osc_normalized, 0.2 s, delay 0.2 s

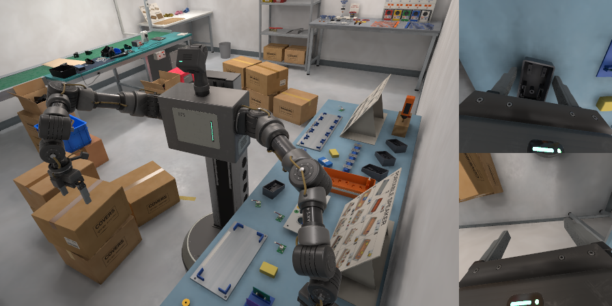R 573 -269 235, 0 0 -100, 0 100 0, 110. L 565 614 27, 0 0 -100, -38 -93 0, 73. Base. Camera 1016 604 931, -73 -37 -57, -42 91 -6

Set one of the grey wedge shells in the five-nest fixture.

[0.000, 0.000, 0.000, 0.000, 0.000, 0.000, -1.00, 0.000, 0.000, 0.000, 0.000, 0.000, 0.000, -0.33, 0.000, 0.000, 0.000]
